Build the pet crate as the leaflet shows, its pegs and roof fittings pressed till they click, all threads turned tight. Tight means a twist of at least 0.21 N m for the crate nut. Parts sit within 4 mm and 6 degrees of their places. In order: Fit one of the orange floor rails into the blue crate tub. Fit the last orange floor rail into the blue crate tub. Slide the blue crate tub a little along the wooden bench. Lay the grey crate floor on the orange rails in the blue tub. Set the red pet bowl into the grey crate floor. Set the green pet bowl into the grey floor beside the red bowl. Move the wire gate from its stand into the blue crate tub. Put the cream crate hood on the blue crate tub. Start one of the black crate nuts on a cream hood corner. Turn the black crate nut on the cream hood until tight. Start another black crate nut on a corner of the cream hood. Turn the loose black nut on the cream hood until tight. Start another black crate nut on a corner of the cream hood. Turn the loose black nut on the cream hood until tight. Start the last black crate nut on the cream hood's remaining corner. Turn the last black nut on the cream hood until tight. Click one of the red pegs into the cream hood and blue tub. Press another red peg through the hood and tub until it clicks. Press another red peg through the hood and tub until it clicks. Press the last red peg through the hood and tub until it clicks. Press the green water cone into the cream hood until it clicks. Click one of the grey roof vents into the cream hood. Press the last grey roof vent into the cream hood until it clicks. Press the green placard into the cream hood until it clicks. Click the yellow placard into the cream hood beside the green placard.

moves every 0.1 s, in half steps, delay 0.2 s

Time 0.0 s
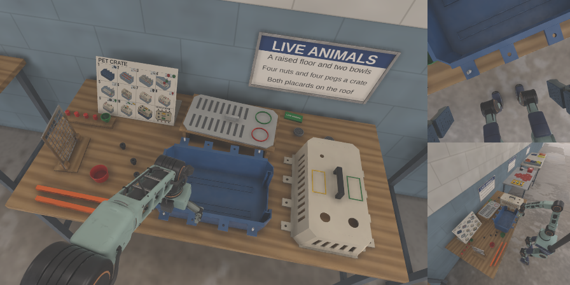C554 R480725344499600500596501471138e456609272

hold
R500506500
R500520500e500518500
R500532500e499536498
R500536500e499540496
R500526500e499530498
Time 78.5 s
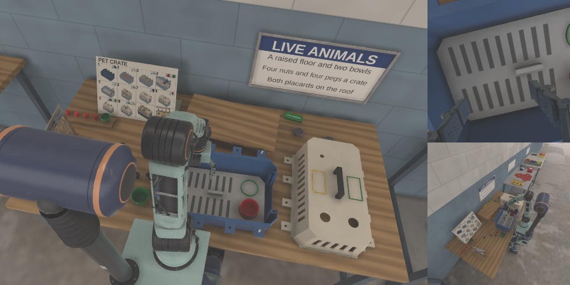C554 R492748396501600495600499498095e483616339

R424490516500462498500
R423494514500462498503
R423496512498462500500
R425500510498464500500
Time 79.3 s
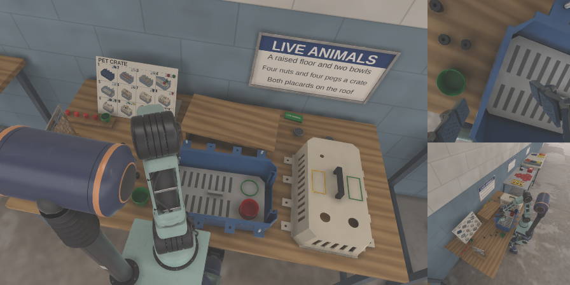C554 R459747401507600495585497553098e475617345

R432532484496462501500
R437540479496464499500
R443544476496464499500e463516529
R450546471496464499500
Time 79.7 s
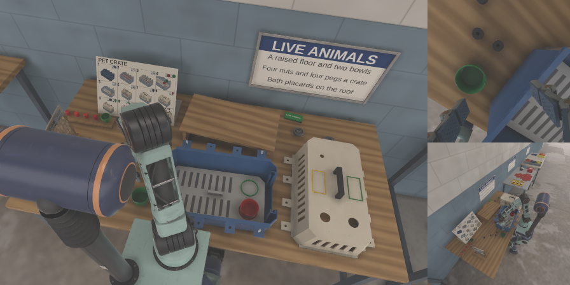C554 R444754398510599495566497575098e469620352

R458546469496466499500
R469538477498474500500
R481524485498484502500
R492512491498492500500
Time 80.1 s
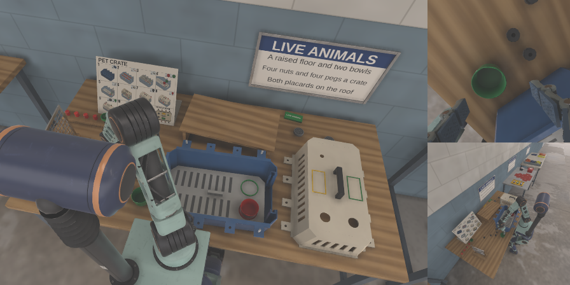C554 R434764392513599495545499589098e461624357

R498504498500498500500
hold
hold
R501518494
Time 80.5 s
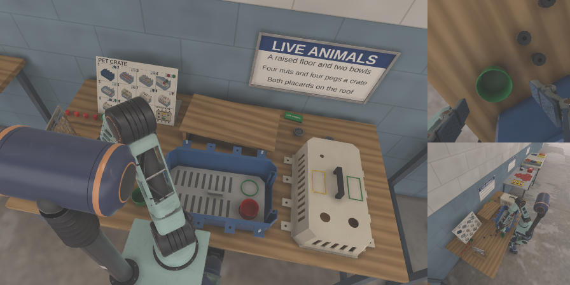C554 R433765391513599495542499591098e460625358

R504538487
R505556485498500502500
R507564484
R508560488
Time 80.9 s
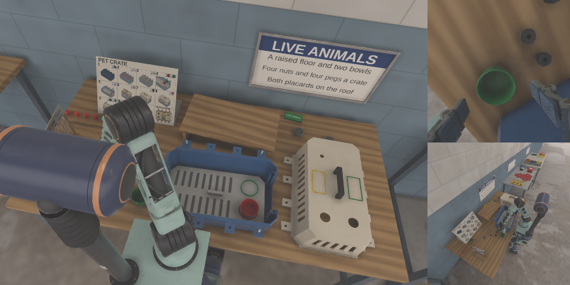C554 R434773389512599494542500591098e457627362

R504552491
R503540495
R504528499
R502512500
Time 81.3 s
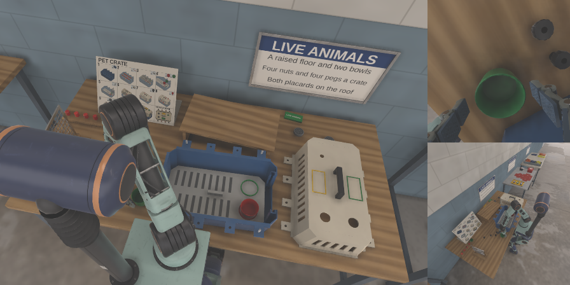C554 R435785387512599494543500591098e452634369

hold
hold
R500500500500500500474
hold
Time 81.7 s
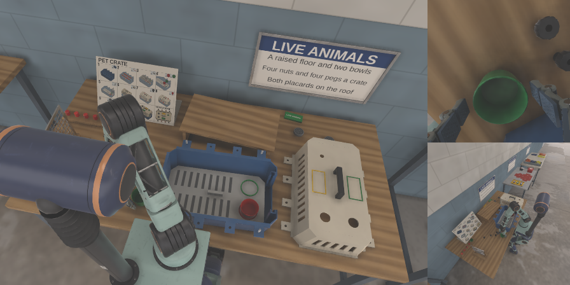C554 R435786387512599494542500591098e451635370

hold
hold
hold
hold
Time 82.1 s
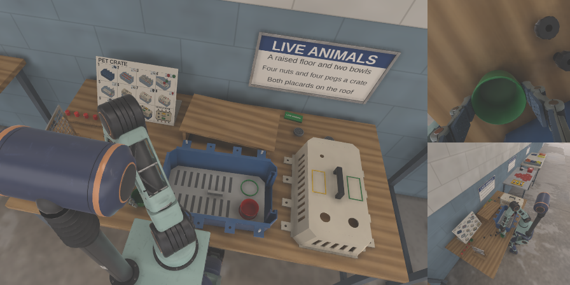C554 R435786387512599494542500591074e451635370

hold
R500500500500500500497
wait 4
R500476500
R500448502500506500500
R502426512502518502500
R502414522502530502500
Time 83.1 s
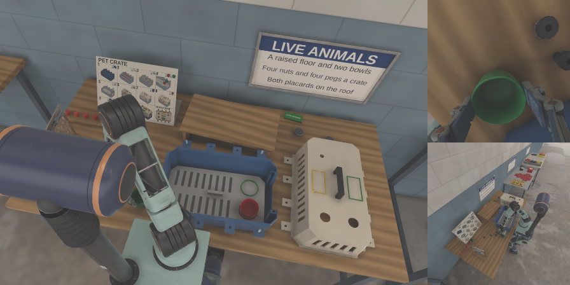C554 R435782387512599494543500590074e454631367

R504408532502536502500
R507408539502538502500
R516412542502538502500
R525416546502536502500
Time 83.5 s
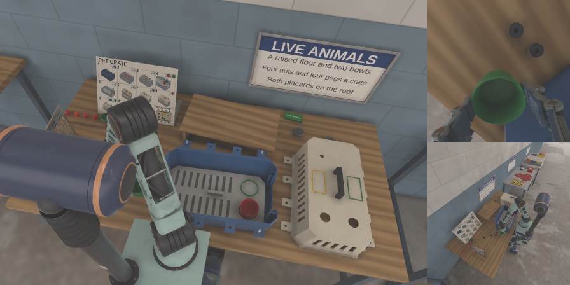C554 R436763392509599494562499578074e464622355

R541424547502536502500
R557434544502538502500
R572452539500538502500
R585468533500538500500
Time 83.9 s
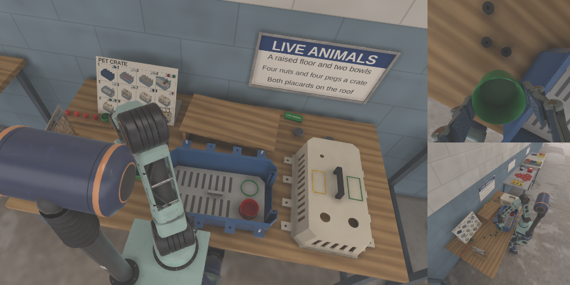C554 R443746402505600494582499558074e472618347

R596484525500538500500
R599494516502536502500
R602502512502536500500
R599508506500536500500
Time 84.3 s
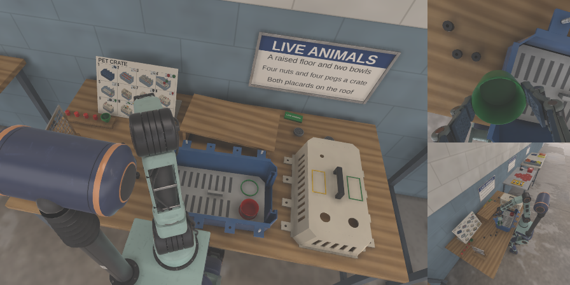C554 R462739409502600493595500531074e478617344

R596514500498536500500
R599516496500536500500
R598520492500536500500
R595522488498536500500
